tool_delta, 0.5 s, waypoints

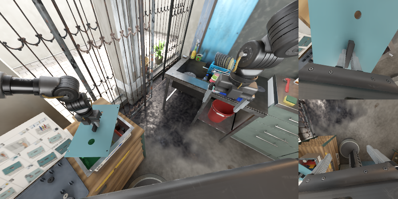R 300 337 278, 0 100 0, 89 0 -45, 110. L -318 557 298, 0 100 0, 100 0 1, 16. Base. Camera 768, 0 74 67, 100 0 0

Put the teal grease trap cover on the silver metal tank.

R500500500 L463525499500500564485 B500500500
